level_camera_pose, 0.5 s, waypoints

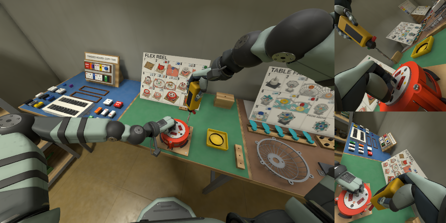R 98 254 329, -17 98 -10, -45 1 90, 35, tips 16 17 104, 17 66 105, 3 65 105, -11 63 102. L 33 447 314, 41 86 32, -67 52 -53, 0, tips 18 -37 68, 14 -40 105, 5 -36 62, -9 -34 56. Base. Camera 521, 0 72 69, 100 0 0
R524564332483598490455501590035t500500500i500500500m500500500r500500500 L508612328541586532433552447000t500500500i500500500m500500500r500500500 B500500500

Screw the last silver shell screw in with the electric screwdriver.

R515563341480598497490501599020t499538483i500477494m500489497r501493499 L508614329539587531432550447000i500506498
